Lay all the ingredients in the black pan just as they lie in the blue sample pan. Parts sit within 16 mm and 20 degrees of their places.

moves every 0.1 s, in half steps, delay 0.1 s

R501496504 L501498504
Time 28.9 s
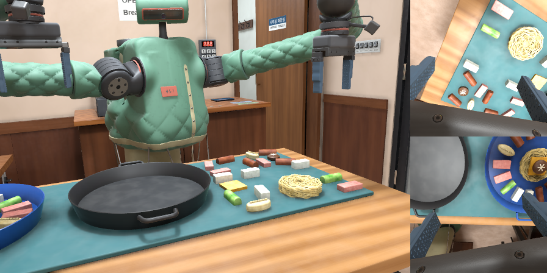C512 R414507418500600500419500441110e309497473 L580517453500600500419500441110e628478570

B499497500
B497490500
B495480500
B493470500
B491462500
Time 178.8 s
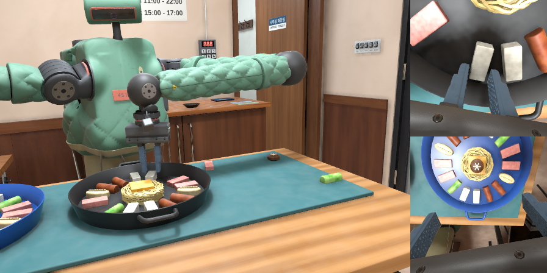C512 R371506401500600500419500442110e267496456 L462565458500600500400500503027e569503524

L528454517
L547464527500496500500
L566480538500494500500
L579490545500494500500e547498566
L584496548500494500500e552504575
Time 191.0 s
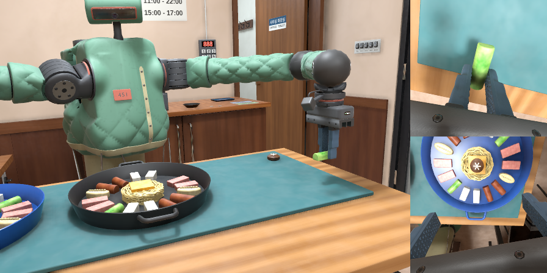C512 R371507402500600500419500442110e266498456 L574558446500600500459500591019e596502571

L392496513501478502500
L392498515501476502500e490504470
L392498515500476500500e486496462
L390496514500478500500
L392498513501478502500
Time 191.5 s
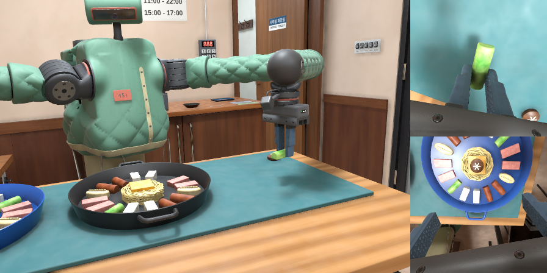C512 R371506401500600500419500442110e266497456 L547556449501600500441500581019e595500566

L394496513501478502500
L392498515501478502500
L390498514500478500500e477500448
L394496513500478500500e471494441
L392496513500478500500
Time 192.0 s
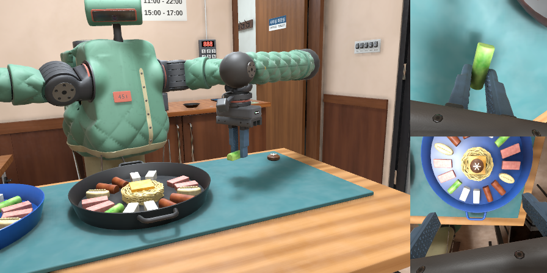C512 R371507401500600500419500442110e267497456 L518557452500600500426500568019e590500555

L392498515501476502500
L392498513499476502500
L394500513498478501500
L394504515500480500500e454502430
L406510513500482500500e458500439
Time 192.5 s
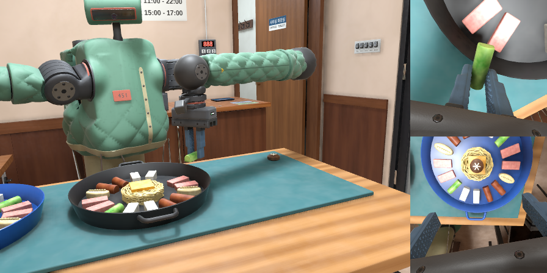C512 R371507401500600500419500442110e267497456 L490557454500600500414500551019e582500541

L428516509501484502500
L455520508501490502500
L479518506
L495510504500498500500
hold
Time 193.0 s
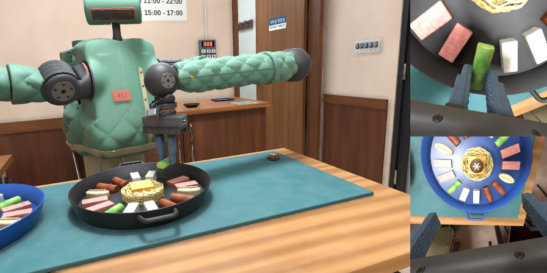C512 R371507401500600500419500442110e267497456 L473561456500600500409500540019e575501531

hold
hold
L501522502
L501544504
L501546504
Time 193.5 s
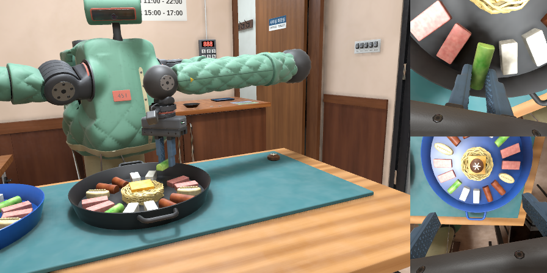C512 R371507401500600500419500442110e267497456 L473563456500600500408500540019e575502530

L501530502498500501500
L501516502
L499508504500500500506
hold
L501498502
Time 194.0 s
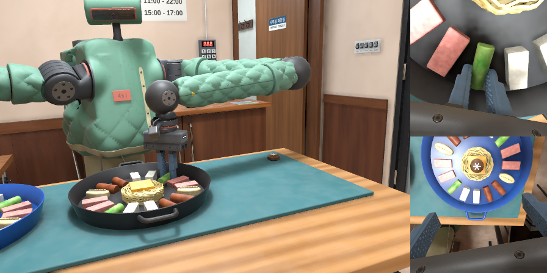C512 R371507401500600500419500442110e267497456 L473572456500600500408500540019e575507530

hold
hold
hold
L499474502
L501450504
L504436505e500468500
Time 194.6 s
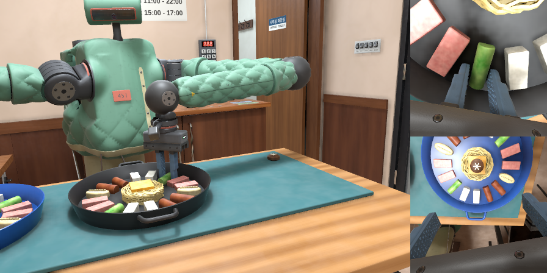C512 R371507401500600500419500442110e267497456 L473570456500600500408500540025e575506530

L511442509500500500527e507468509
L532452518
L556466530
L582476542
L595492553
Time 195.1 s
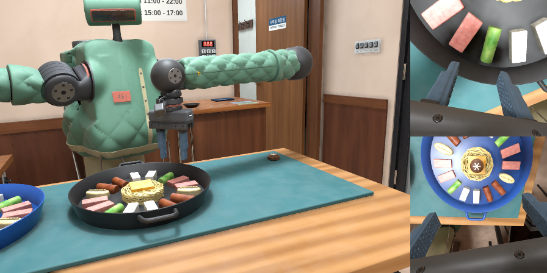C512 R371507401500600500419500442110e267497455 L479557459500600500408500540052e579499537

L600498555e555506593
L602498555500502500500e549500596
L602496553
L602498553
L602496553
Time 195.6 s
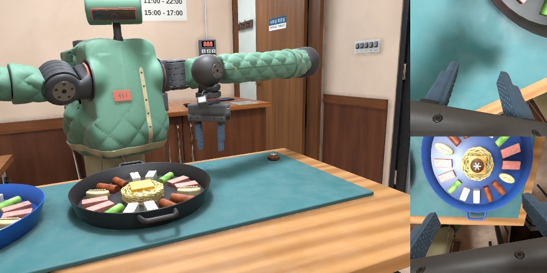C512 R371507401500600500419500442110e267497456 L505557473500600500409500541052e593499563

L603498557e532508603
L603498557e526500601
L602498555
L602504553
L597508550
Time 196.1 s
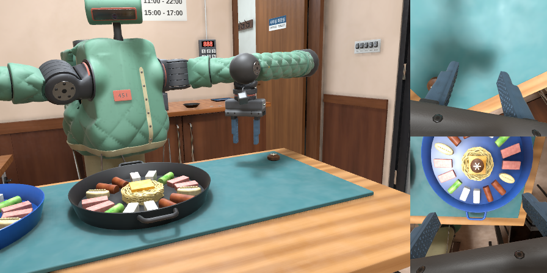C512 R371507401500600500419500442110e266497456 L532557486500600500409500541052e602500592

L587520547e507510577
L569530539
L542534526
L520530513
L505520505
